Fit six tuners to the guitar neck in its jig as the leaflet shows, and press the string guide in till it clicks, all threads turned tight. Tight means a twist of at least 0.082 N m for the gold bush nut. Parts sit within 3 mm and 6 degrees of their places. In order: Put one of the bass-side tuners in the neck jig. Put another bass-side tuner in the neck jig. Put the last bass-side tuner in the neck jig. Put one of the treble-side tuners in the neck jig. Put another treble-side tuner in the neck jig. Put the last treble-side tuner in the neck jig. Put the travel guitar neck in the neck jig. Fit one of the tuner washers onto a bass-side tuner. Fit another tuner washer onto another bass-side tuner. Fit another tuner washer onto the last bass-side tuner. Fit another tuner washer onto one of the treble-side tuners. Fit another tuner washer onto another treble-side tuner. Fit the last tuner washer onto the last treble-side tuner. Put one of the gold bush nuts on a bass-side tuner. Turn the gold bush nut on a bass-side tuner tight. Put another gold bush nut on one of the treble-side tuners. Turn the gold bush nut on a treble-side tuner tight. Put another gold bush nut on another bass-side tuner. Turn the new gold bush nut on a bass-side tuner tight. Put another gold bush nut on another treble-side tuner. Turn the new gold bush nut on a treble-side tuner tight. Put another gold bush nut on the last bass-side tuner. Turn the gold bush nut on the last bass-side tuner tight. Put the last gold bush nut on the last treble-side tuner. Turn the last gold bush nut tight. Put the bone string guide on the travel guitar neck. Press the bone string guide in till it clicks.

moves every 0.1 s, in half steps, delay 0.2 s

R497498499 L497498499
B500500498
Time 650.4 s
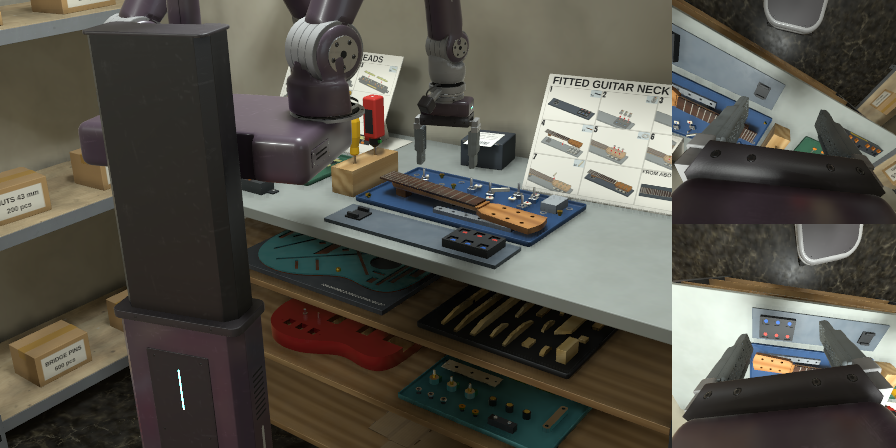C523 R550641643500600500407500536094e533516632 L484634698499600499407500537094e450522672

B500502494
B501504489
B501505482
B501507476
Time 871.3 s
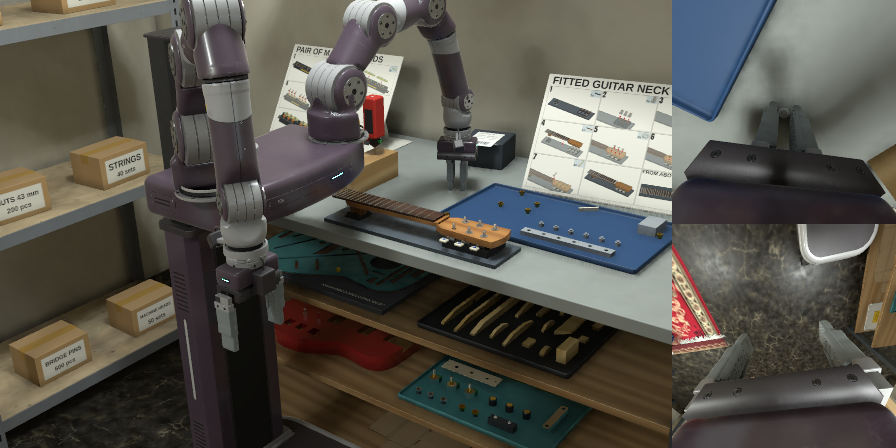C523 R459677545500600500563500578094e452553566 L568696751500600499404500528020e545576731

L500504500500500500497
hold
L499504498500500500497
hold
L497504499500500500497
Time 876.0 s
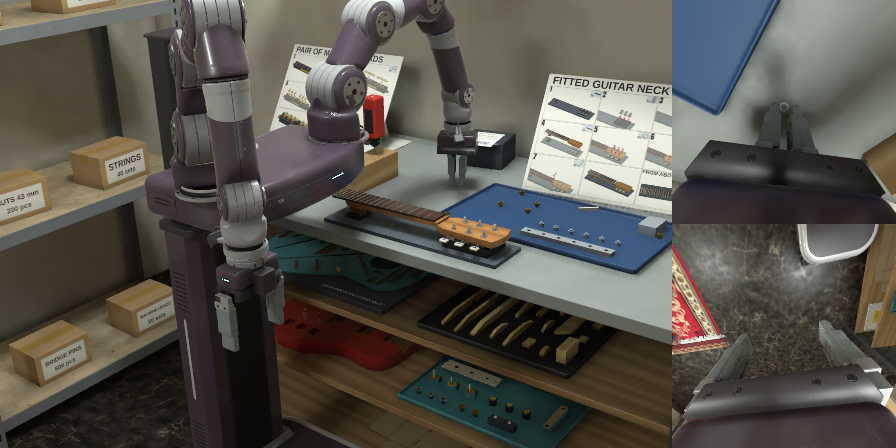C523 R459677545500600500563500578094e452553566 L568692751500600500404500527015e544573730

hold
L497498499500500500505
hold
hold
L500498500
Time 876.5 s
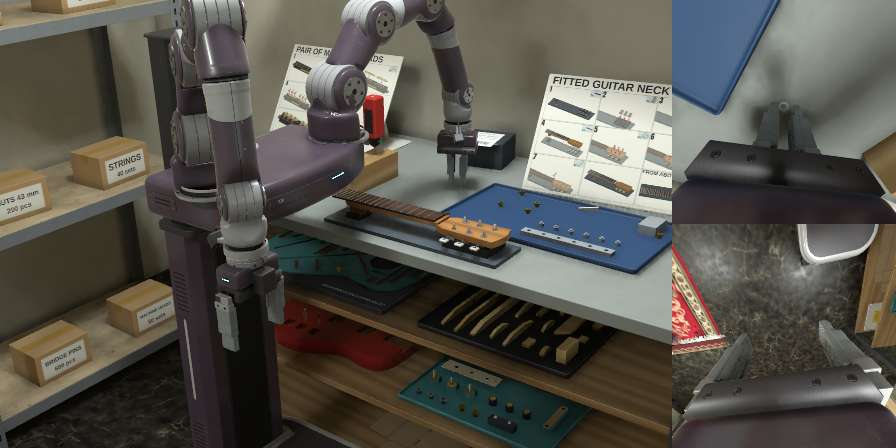C523 R459677545500600500563500578094e452553566 L568692751499600500404499527020e544573730

hold
hold
hold
L499510498
L499520498499498498500
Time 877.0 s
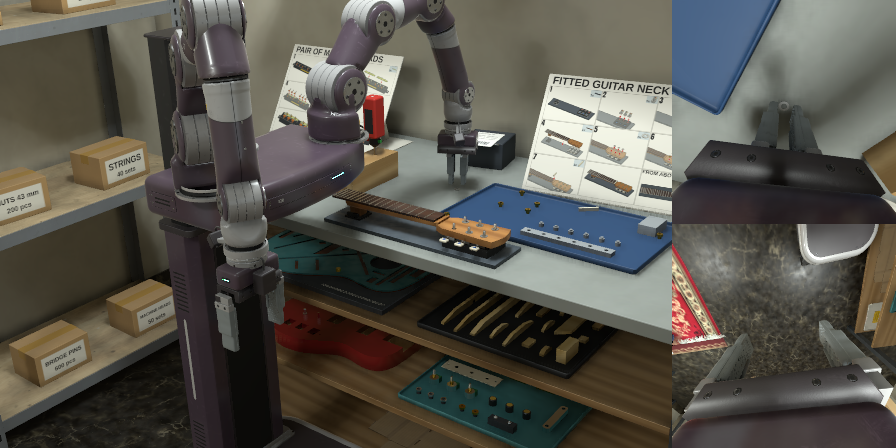C523 R459677545500600500563500578094e452553566 L568692751499600500404499527020e544573730

L499520498
L498514501
L498506501
hold
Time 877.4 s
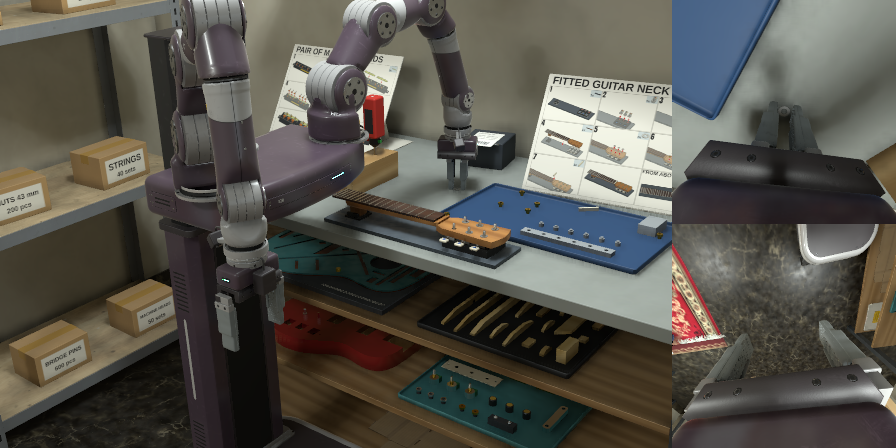C523 R459677545500600500563500578094e452553566 L568696751500600499404500526019e545576731

hold
L500502500500500500497
hold
hold
L499502498500500500497
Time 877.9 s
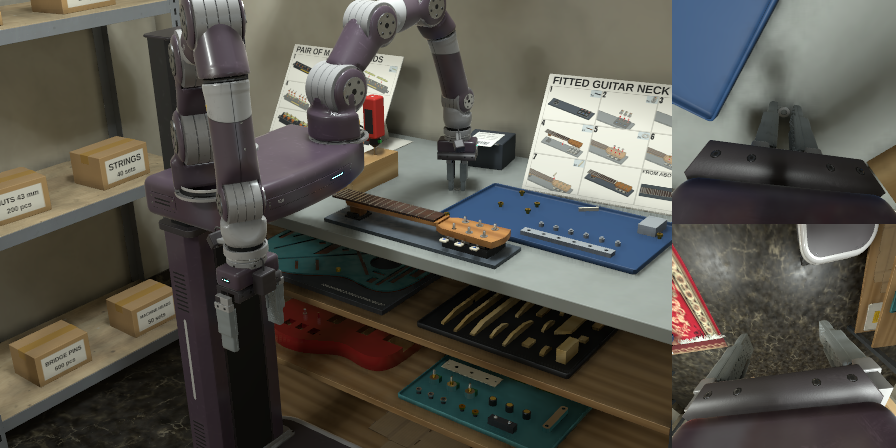C523 R459677545500600500563500578094e452553566 L568696751500600499404500526016e545576731

hold
hold
hold
hold
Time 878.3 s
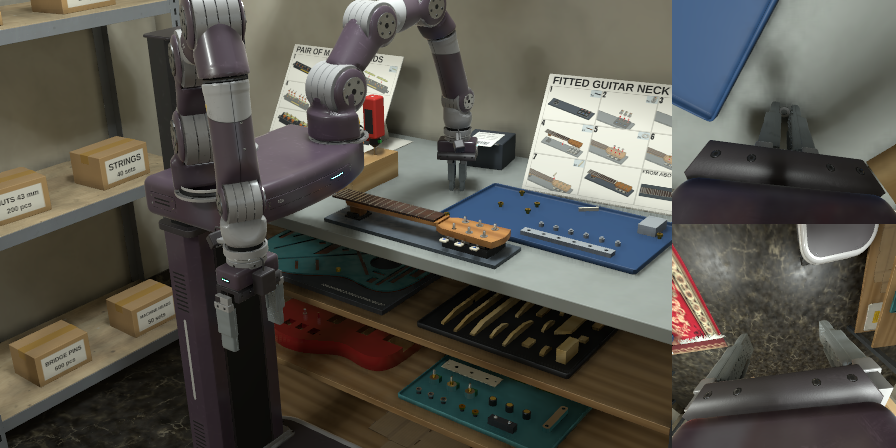C523 R459677545500600500563500578094e452553566 L568696751500600499404500527014e545576731

hold
L499502498
hold
hold
L499502498500500500504
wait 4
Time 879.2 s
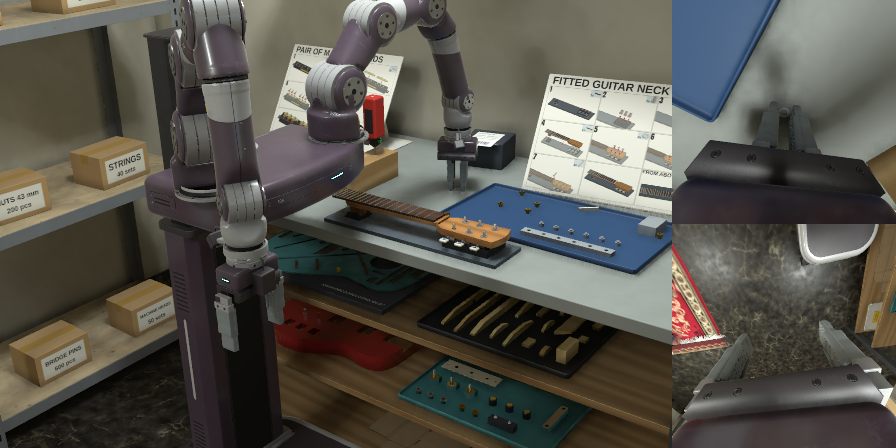C523 R459677545500600500563500578094e452553566 L568696751500600499404500527019e545576731

hold
L498502501500500500497
L498502501500500500496
hold
L498502501500500500497
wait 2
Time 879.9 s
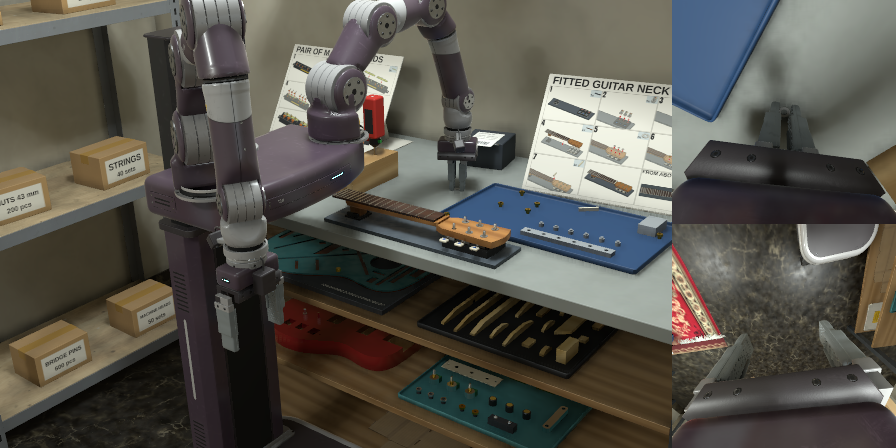C523 R459677545500600500563500578094e452553566 L568696751500600499404500527014e545576731

L500502500500500500496
L500502500500500500509
hold
L498502501
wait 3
L500502500500500500510
L500502500500500500504
hold
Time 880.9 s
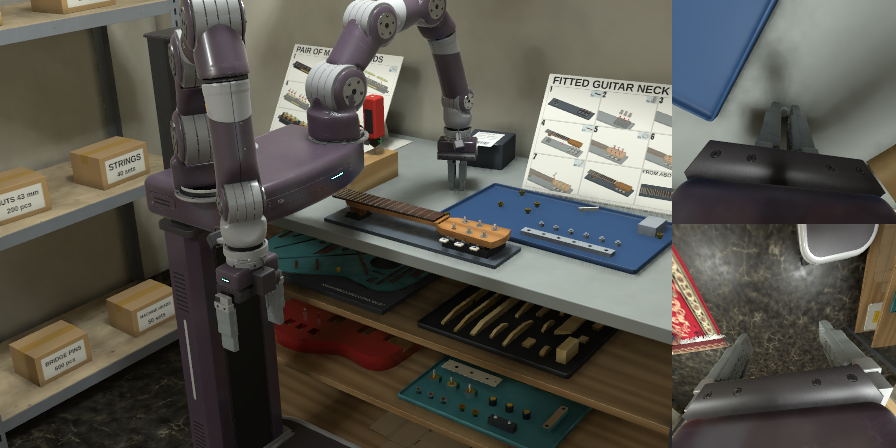C523 R459677545500600500563500578094e452553566 L568696751500600499404500527023e545576731

hold
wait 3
L498504501500500500496
hold
L499504498
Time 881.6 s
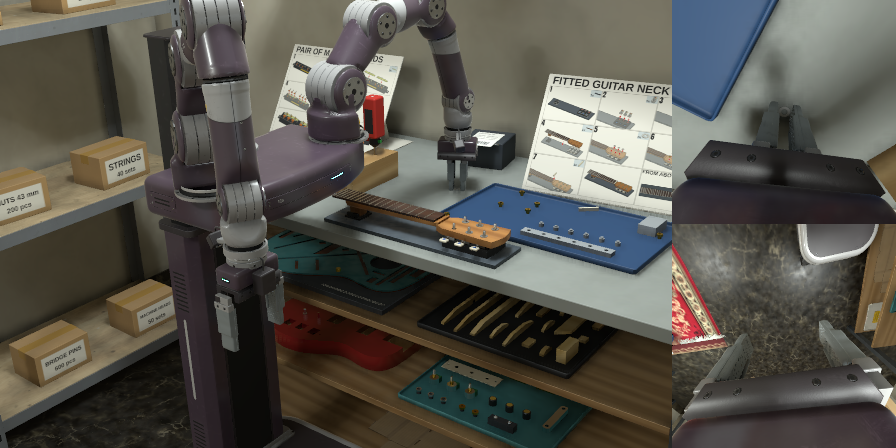C523 R459677545500600500563500578094e452553566 L568696751500600499404500527018e545576731

hold
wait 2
L498504497
L498508497497500499500
L499514498496500500500
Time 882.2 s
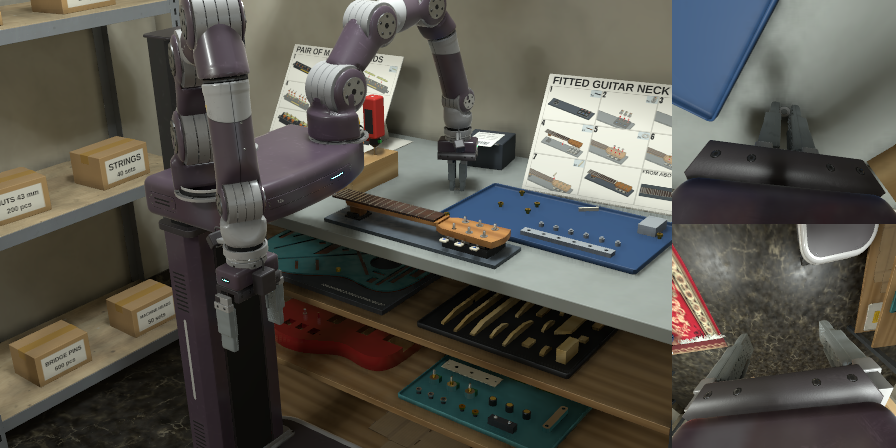C523 R459677545500600500563500578094e452553566 L568696751500600499404500527015e545576731

L497514499498500504500
L497514499500500504500
L498514497501500502500
hold
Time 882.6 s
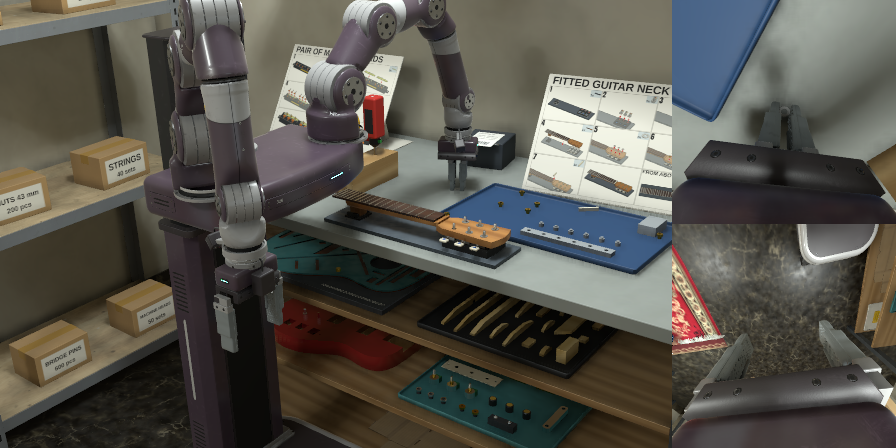C523 R459677545500600500563500578094e452553566 L569696751499600499404499527015e545577731

L496514498502500499500
hold
L497514499499500498500
L497514499
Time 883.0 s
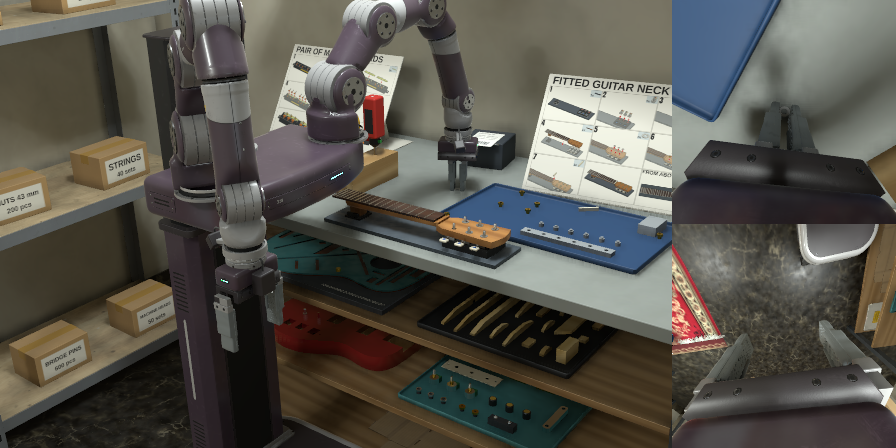C523 R459677545500600500563500578094e452553566 L568696751500600500404500527015e545576730

L497514499497500499500
hold
L497514499498500501500
hold
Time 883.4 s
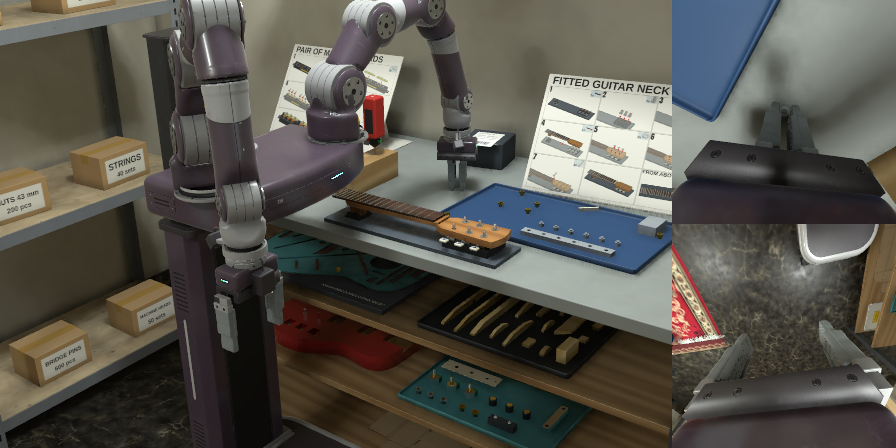C523 R459677545500600500563500578094e452553566 L568696751501600499404501527015e545576731

L499510498
L499506498500500500500
L499500498
L499496498
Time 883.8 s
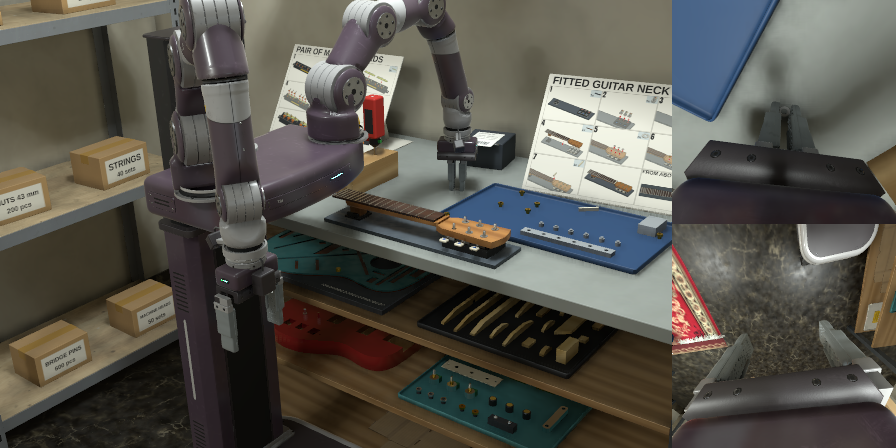C523 R459677545500600500563500578094e452553566 L568696751500600499404500526015e545576731

L500490500
L498484501
L497480499
L497480499
